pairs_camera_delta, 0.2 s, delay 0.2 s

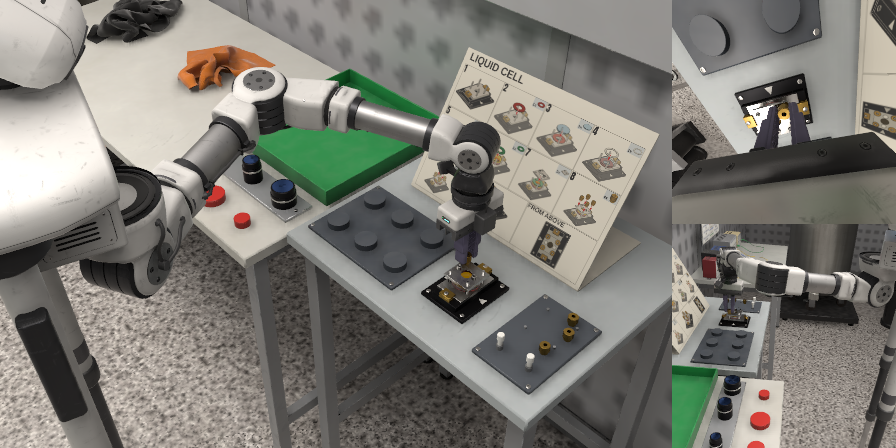R 229 50 1379, 4 76 65, 79 -42 44, 16. Base. Camera 1006, -4 -76 -64

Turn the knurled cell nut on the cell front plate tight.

position x=+1 y=+0 z=-1 rotation rx=+1.9 ry=+40.9 rz=+34.9 grip=-7 | base forward=+0 left=+0 turn_left=+0.0
